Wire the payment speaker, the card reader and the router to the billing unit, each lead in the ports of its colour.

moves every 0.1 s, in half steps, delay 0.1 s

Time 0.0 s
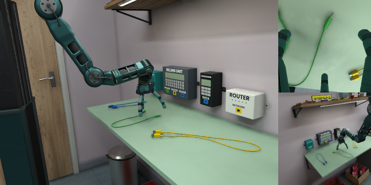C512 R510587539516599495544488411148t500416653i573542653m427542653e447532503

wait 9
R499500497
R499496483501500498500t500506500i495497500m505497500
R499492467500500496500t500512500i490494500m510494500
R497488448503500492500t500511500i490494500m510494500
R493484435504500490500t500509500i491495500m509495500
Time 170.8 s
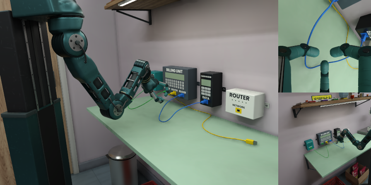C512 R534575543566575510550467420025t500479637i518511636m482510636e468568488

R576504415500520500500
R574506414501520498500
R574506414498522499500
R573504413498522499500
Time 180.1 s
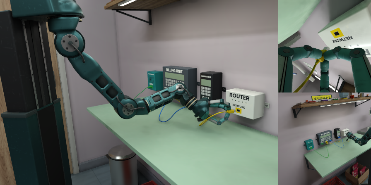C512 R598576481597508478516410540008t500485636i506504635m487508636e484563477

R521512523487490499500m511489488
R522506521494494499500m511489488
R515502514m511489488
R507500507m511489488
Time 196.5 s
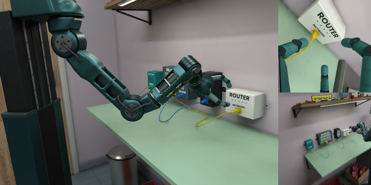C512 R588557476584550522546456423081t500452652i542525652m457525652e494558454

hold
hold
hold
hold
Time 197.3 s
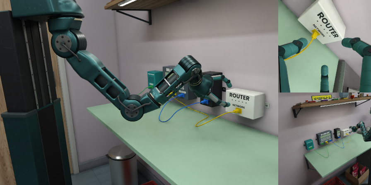C512 R588557476584550522546456423083t500450652i543525652m457525652e494558454

done
